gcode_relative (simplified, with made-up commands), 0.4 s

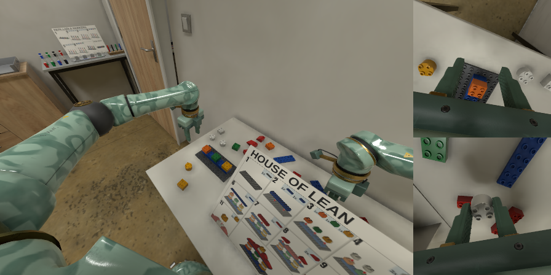R 466 -301 844, -14 -21 -97, 84 -54 0, 30. L 589 235 853, 1 0 -100, 94 -34 1, 52. Base. Camera 174 27 1302, 66 23 -71, 32 -95 0

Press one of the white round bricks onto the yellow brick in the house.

T1 G91 G1 X-3.8 Y11.3 Z-6.8 A0.3 B0.2 C-4.5 S0.0
